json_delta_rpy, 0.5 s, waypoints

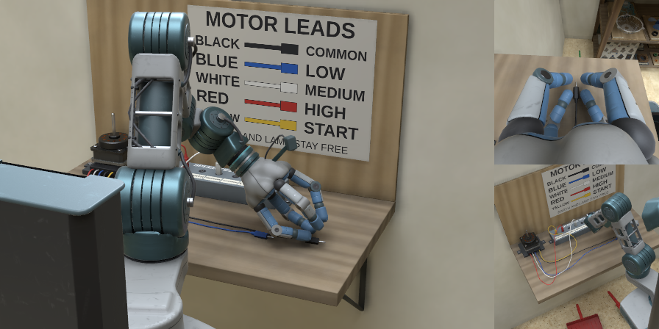R 511 -117 40, 4 -78 -63, -73 40 -55, 28, tips 0 -23 158, 23 0 158, 0 23 158, -24 0 158. Camera -833 -554 719, 86 36 -37, 39 -92 0

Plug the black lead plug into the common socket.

{"arm": {"position": {"x": 0.4, "y": 0.1, "z": -14.5}, "rotation": {"roll": 0.1, "pitch": 0.0, "yaw": 0.0}, "grip": 0.05, "thumb": {"thumb_x": 0.0, "thumb_y": 10.8, "thumb_z": 0.0}, "index": {"index_x": -11.2, "index_y": 0.0, "index_z": 0.0}, "middle": {"middle_x": 0.0, "middle_y": -10.8, "middle_z": 0.1}, "ring": {"ring_x": 9.7, "ring_y": 0.0, "ring_z": 0.0}}}
